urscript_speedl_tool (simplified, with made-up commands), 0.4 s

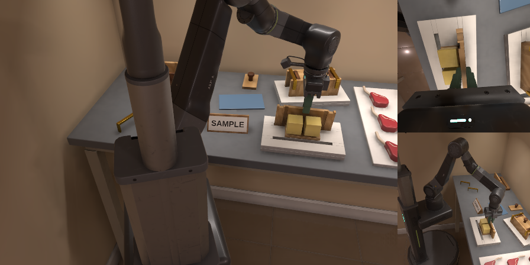R 316 603 855, -3 100 1, 22 0 97, 11. Base. Camera 704, -3 63 78, 100 4 0

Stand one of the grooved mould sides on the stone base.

speedl(in_tool([0.006, -0.001, 0.018, 0.00, -0.07, 0.00]), a=5)
rq_move(255)
set_base([0.000, 0.000, 0.000])
